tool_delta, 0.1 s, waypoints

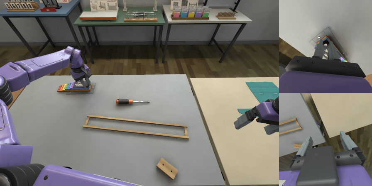R 416 430 180, 0 100 0, 98 0 -19, 94. L -332 573 520, 0 100 0, -74 0 -67, 20. Base. Camera 1450, 0 79 62, 100 0 0

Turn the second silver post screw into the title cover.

R500500500 L500500501500500451497 B500500500
